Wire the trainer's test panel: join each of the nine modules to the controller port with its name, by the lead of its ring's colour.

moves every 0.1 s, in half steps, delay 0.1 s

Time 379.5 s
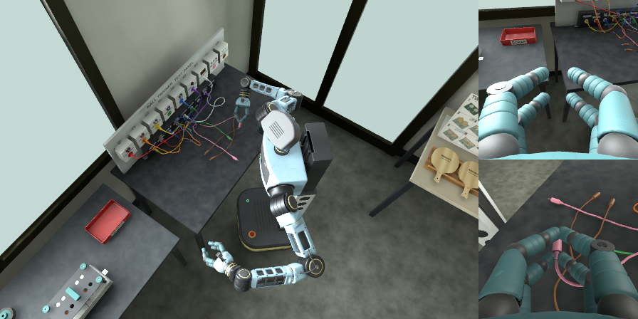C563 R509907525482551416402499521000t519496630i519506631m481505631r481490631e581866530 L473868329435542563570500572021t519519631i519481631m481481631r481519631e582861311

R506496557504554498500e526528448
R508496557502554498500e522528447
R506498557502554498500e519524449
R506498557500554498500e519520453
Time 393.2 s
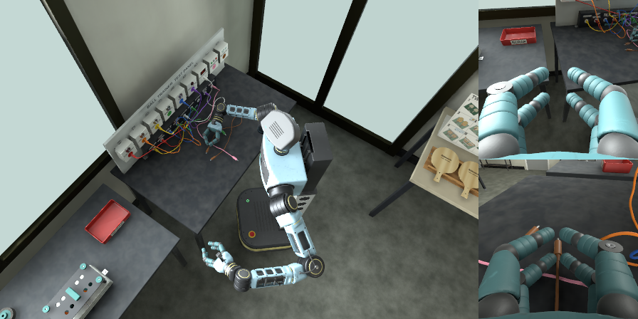C563 R464922492467531411406500535009t519486630i519512629m481512630r481488630e554891520 L473868328435542563570500572021t519519631i519481631m481481631r481519631e582861311

R499516492
hold
R500504498
hold
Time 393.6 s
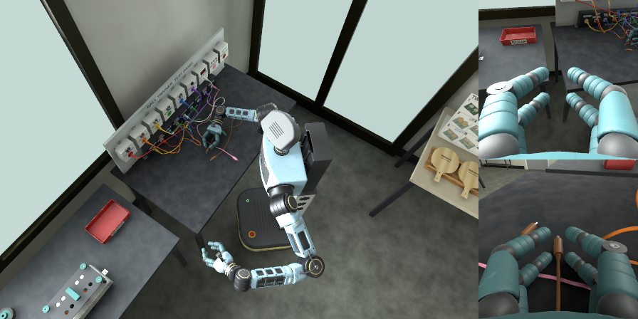C563 R463925490467531411406500535016t519484631i519517631m481516631r481484631e553892519 L473868328435542563570500572021t519519631i519481631m481481631r481519631e582861311

hold
Rt500505500i500495500m500495500r500505500
hold
Rt500505500i500495500m500495500
Rt500505500i500495500m500494500r500506500
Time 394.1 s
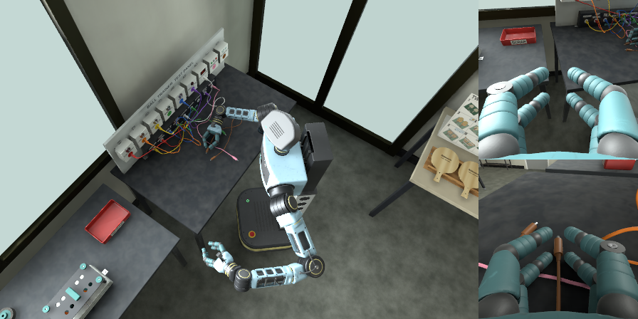C563 R463925490467531411406500535010t519487631i519514631m481515632r481485631e553892519 L473868328435542563570500572021t519519631i519481631m481481631r481519631e582861311

Rt500505500i500495500m500494499r500506499
Rt500505500i500495500m500493499r500507499
Rt500505500i500495500m500493499r500507499
Rt500505500i500495500r500507499
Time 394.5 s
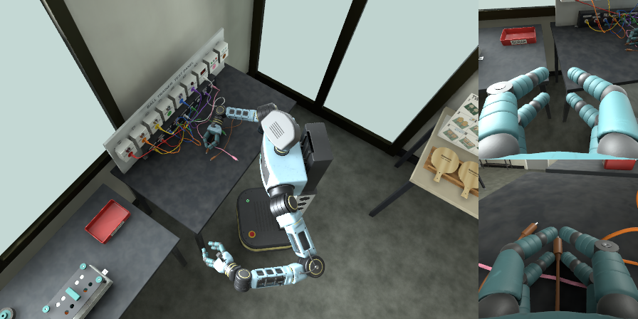C563 R463925490467531411406500535000t519493631i519508631m481510632r481488632e553892519 L473868328435542563570500572021t519519631i519481631m481481631r481519631e582861311

Rt500505500i500494500m500500499r500502499
Rt500506499i500493499m500500499
Rt500504498i500493497m500494498r500508497
Rt500511494i500483491m500482493r500519492
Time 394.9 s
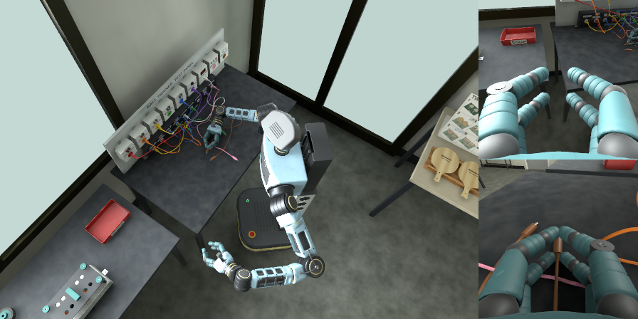C563 R463925490467531411406500535000t519495632i519507633m481509631r481488632e553892519 L473868328435542563570500572021t519519631i519481631m481481631r481519631e582861311

Rt500519489i500471482m500472485r500530484
Rt500524484i500465474m500466476r500537476
Rt500523485
hold
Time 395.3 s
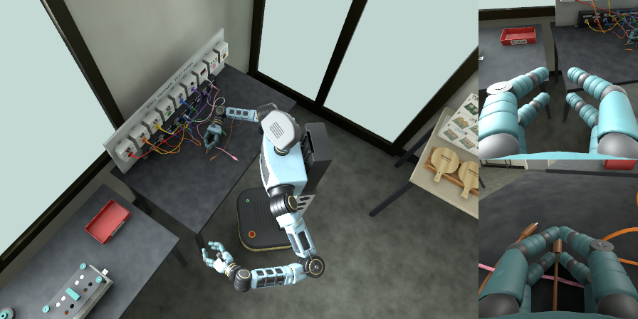C563 R463925490467531411406500535000t519497631i519506632m481507631r481490632e553892519 L473868328435542563570500572021t519519631i519481631m481481631r481519631e582861311

Rm500467477
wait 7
R500498502
R502476504500502500500
R505448508500506500500
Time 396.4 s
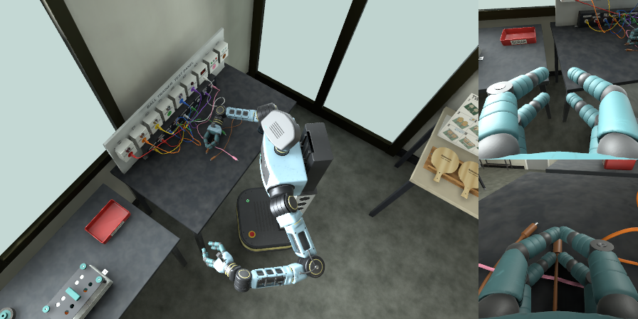C563 R463925490467531411406500535000t519497631i519506632m481506631r481490632e553892519 L473868328435542563570500572021t519519631i519481631m481481631r481519631e582861311

R510420523500514494500
R517404539503522488500
R520410556503528478500
R521424568504532470500
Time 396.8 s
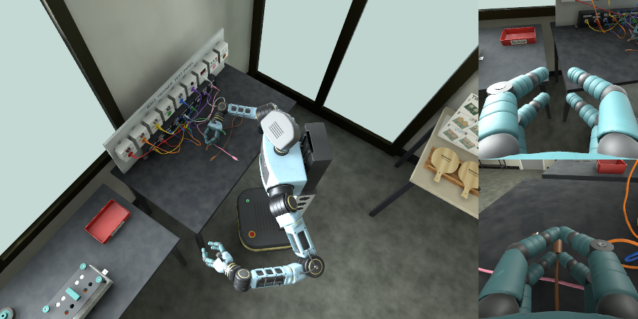C563 R464916493463533413408502540000t519497631i519506632m481506631r481491632e558890520 L473868328435542563570500572021t519519631i519481631m481481631r481519631e582861311

R519444573502534464500
R515456575502536464500
R509470569502540468500e535466518
R504480558502542474500
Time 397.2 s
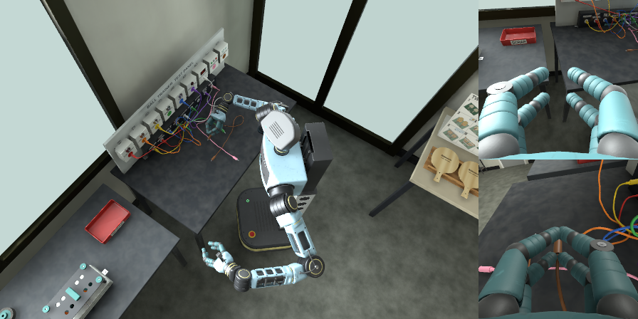C563 R467906503454542421418516556000t519497631i519506632m481506631r481491632e565884524 L473868329435542563570500572021t519519631i519481631m481481631r481519631e582861311

R499490544503546482500
R496494532505548488500
R494498524507552492500
R495500518508552495500
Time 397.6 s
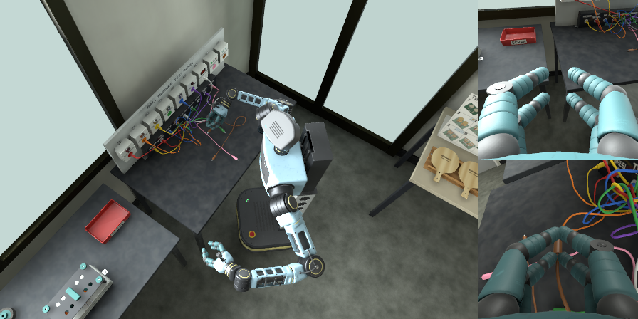C563 R466903512443549434436524573000t519497631i519506632m481506631r481491632e570881524 L473868329435542563570500572021t519519631i519481631m481481631r481519631e582861311

R495502514508552497500
R495504512508552497500
R495504510508552497500
R495504510508552497500
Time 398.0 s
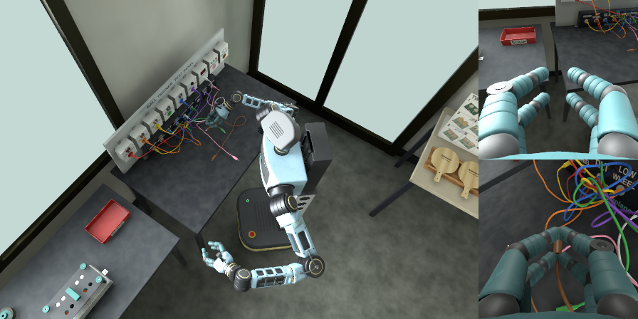C563 R465904514429553454459522589000t519497631i519506632m481506631r481491632e577881519 L473868328435542563570500572021t519519631i519481631m481481631r481519631e582861311

R493504510508552499500
R493504510508552499500
R493504512508552499500
R491504513508552499500
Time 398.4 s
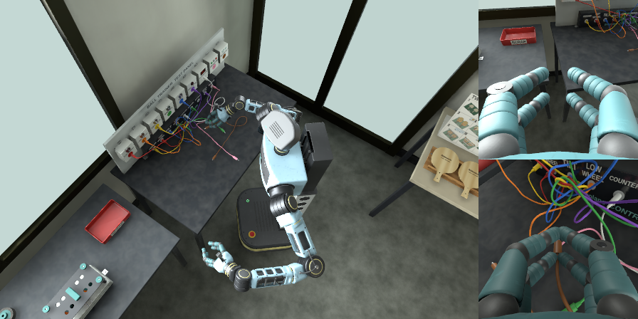C563 R464905516420556478486518597000t519497631i519506632m481506631r481491632e582882511 L473868328435542563570500572021t519519631i519481631m481481631r481519631e582861311

R491506517508552497500
R492508524510552499500
R505514540514550507500
R520520559517544515500
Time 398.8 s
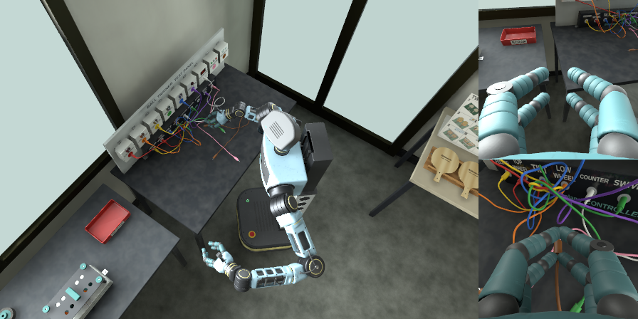C563 R463906519418558502513514598000t519497631i519506632m481506631r481491632e580888499 L473868328435542563570500572021t519519631i519481631m481481631r481519631e582861311

R537526579520538523500
R548530591524532530500
R553534600528530534500
R551534606530528534500
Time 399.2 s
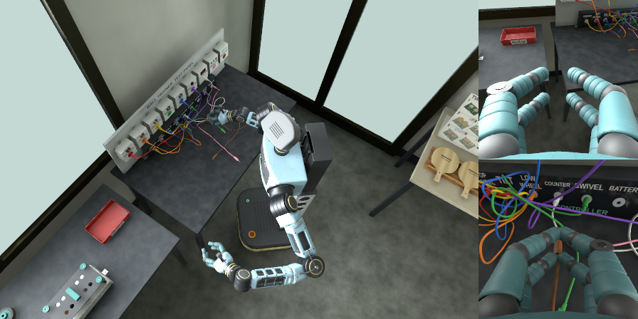C563 R466909530416548525533508594000t519497631i519506632m481506631r481491632e583888487 L473868328435542563570500572021t519519631i519481631m481481631r481519631e582861311

R529532606526532528500
R501530600521534521500
R472522586513532513500
R455516567508526507500
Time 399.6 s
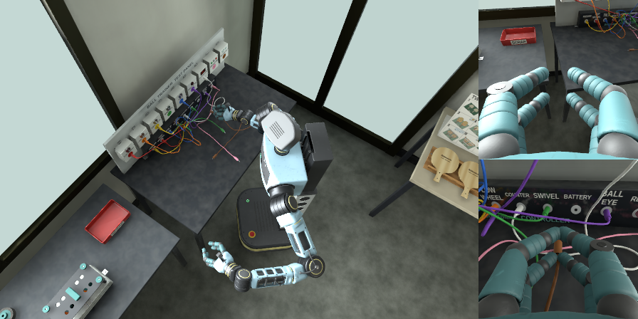C563 R471913546415530544546501589000t519497631i519506632m481506631r481491632e583888483 L473868328435542563570500572021t519519631i519481631m481481631r481519631e582861311

R459510543504518502500
hold
hold
R498500506
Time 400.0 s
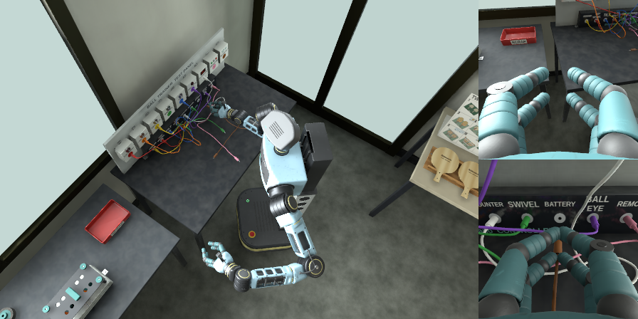C563 R465915554420525554556500583000t519497631i519506632m481506631r481491632e570895479 L473868328435542563570500572021t519519631i519481631m481481631r481519631e582861311

hold
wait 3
R500502504
hold
R498502504
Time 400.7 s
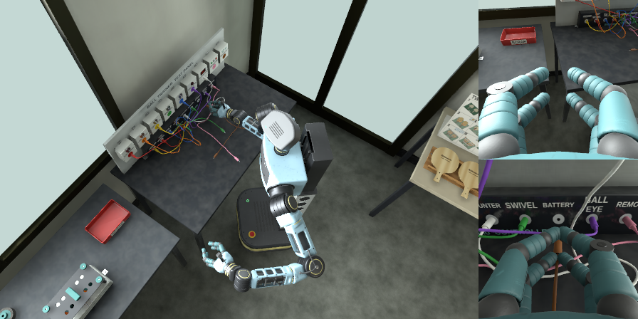C563 R465915555420526555557500582000t519497631i519506632m481506631r481491632e569896478 L473868328435542563570500572021t519519631i519481631m481481631r481519631e582861311

hold
hold
hold
hold
hold
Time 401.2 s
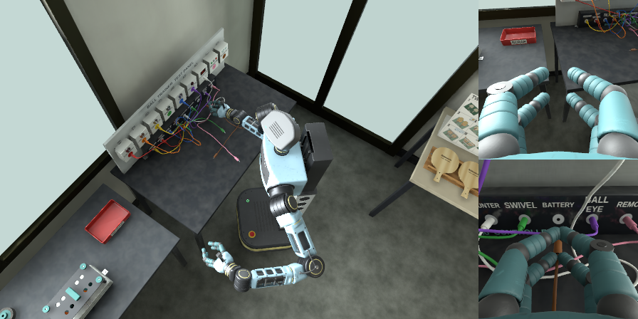C563 R465915555420525555557500582000t519497631i519506632m481506631r481491632e569896478 L473868328435542563570500572021t519519631i519481631m481481631r481519631e582861311

hold
hold
hold
hold
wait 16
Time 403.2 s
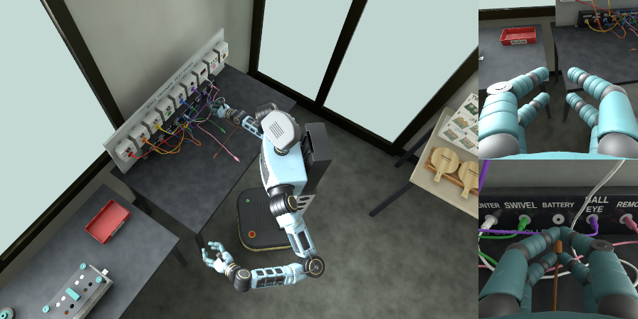C563 R465915555420525555557500582000t519497631i519506632m481506631r481491632e569896478 L473868328435542563570500572021t519519631i519481631m481481631r481519631e582861311

hold
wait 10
Rt500494498i500502498m500478488r500523488
Rt500491499i500506499
Rt500489500
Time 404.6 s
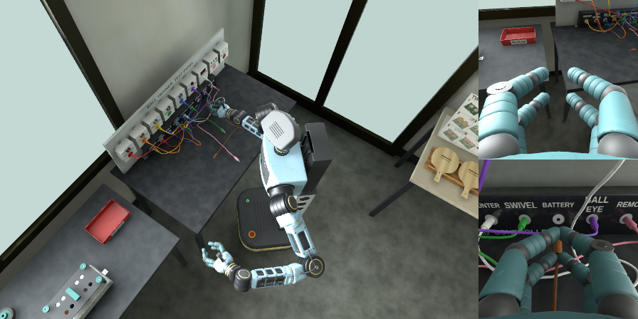C563 R465915555420525555557500582000t519496630i519506632m481507631r481491632e569896478 L473868328435542563570500572021t519519631i519481631m481481631r481519631e582861311

Rt500486501i500505499
Rt500489502i500506500
Rt500493501i500507500m500484492r500517492
hold
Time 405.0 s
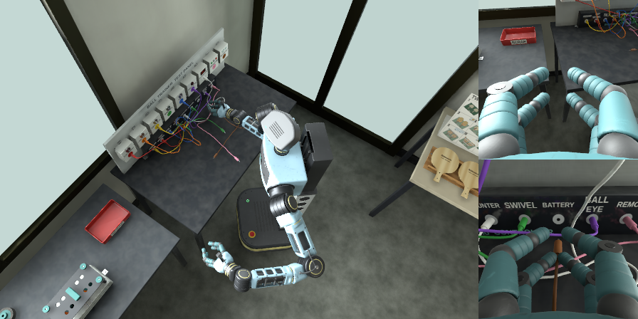C563 R465915555420525555557500582015t519481631i519512630m481507631r481491632e569896478 L473868328435542563570500572021t519519631i519481631m481481631r481519631e582861311

hold
hold
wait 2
R483500517502498502500
R464498530504496506500
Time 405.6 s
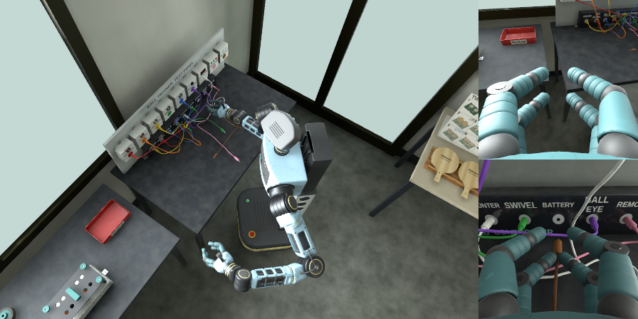C563 R465915555420525555557500582024t519478631i519518631m481507631r481490632e569896478 L473868328435542563570500572021t519519631i519481631m481481631r481519631e582861311

R449498543505496508500
R445498544505496508500
R460498533
R477498520
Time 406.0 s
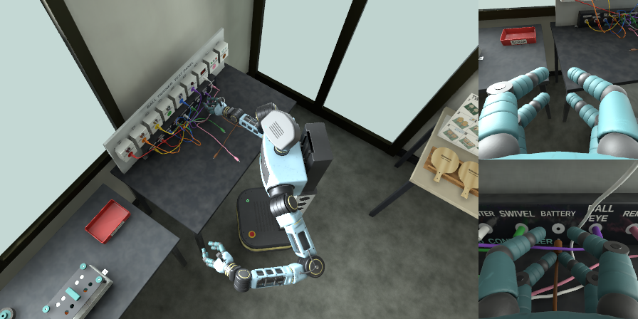C563 R458915560418521554555500584024t519478631i519518631m481507631r481490632e564898485 L473868328435542563570500572021t519519631i519481631m481481631r481519631e582861311

hold
hold
hold
hold
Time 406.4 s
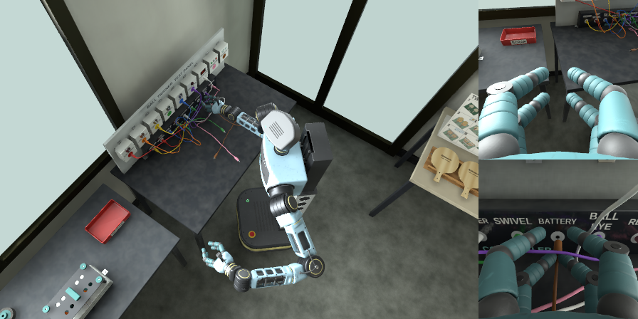C563 R455915562418520553554500584024t519478631i519518631m481507631r481490632e562899488 L473868328435542563570500572021t519519631i519481631m481481631r481519631e582861311

R500500500500500502500
hold
R500502500502498504500
hold
R498502502
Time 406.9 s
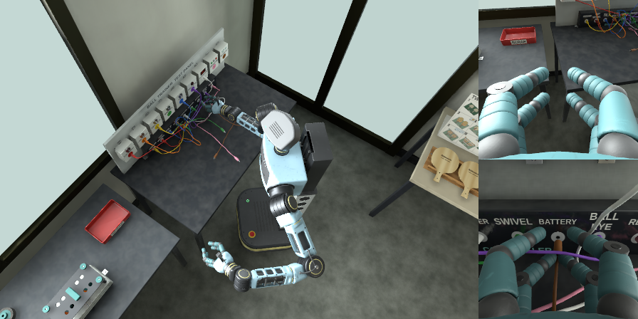C563 R455915562418519553554500584024t519478631i519518631m481507631r481490632e562899488 L473868328435542563570500572021t519519631i519481631m481481631r481519631e582861311

R496500504
R494500506
R493500508
R491500507
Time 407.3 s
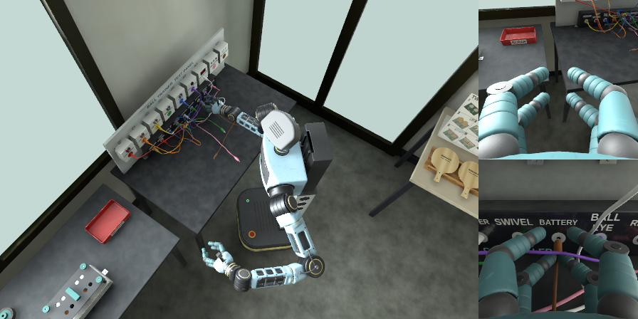C563 R455915562417518553554500584024t519478631i519518631m481507631r481490632e562899489 L473868328435542563570500572021t519519631i519481631m481481631r481519631e582861311

R491500507
R494500506
hold
hold
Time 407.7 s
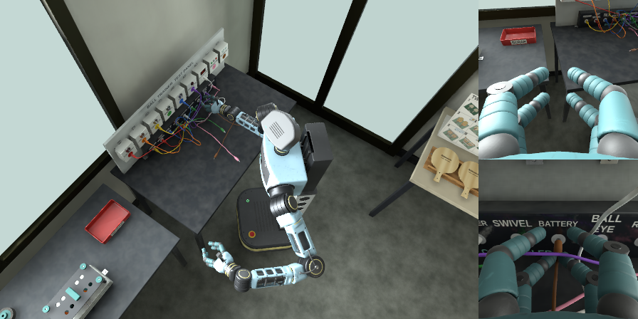C563 R454915563417518553554500584024t519478631i519518631m481507631r481490632e561899490 L473868328435542563570500572021t519519631i519481631m481481631r481519631e582861311

R491500507
R489500509
R485500511
R483500513
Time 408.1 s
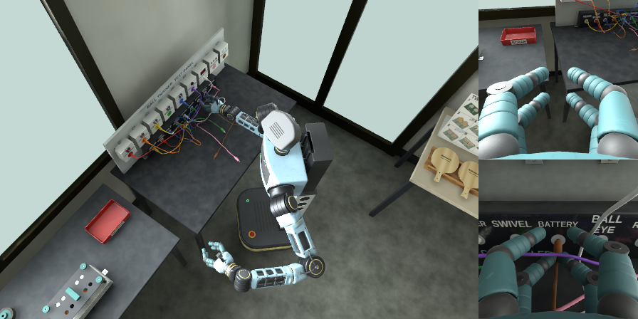C563 R453915563417518553554500584024t519478631i519518631m481507631r481490632e561899490 L473868328435542563570500572021t519519631i519481631m481481631r481519631e582861311

R481502515
R477502516
R475504518
R475504516
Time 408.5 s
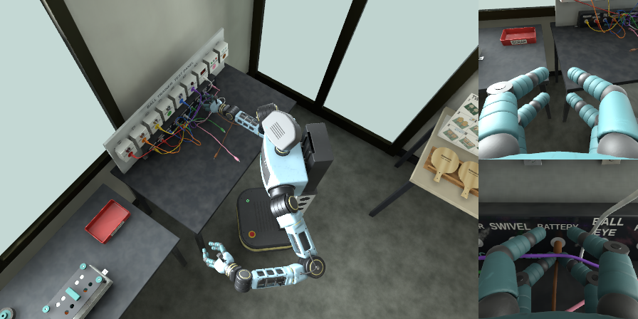C563 R452915564417519553554500584024t519478631i519518631m481506631r481490632e559900491 L474868328435542563570500572021t519519631i519481631m481481631r481519631e582861311

Ri500504500
R481504513
R494502506i500504500m500490496
R506500498
